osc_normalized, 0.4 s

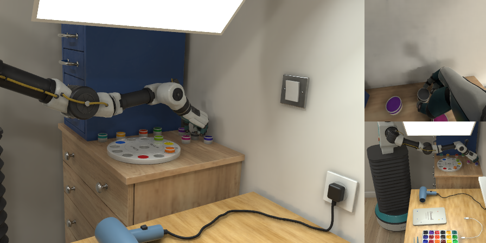R 774 -342 26, 35 34 -87, 69 -72 0, 19, tips 15 23 124, 15 71 125, 7 43 74, -10 40 66, -21 39 59. Base. Camera -275 -1099 377, 77 60 -23, 63 -78 5

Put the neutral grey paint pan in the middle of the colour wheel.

[0.000, 0.000, 0.000, 0.000, 0.000, 0.000, 1.00, 0.006, 0.086, -0.014, 0.009, -0.080, -0.013, 0.000, 0.000, -0.016, 0.006, -0.001, -0.016, 0.001, 0.000, -0.013, 0.000, 0.000, 0.000]
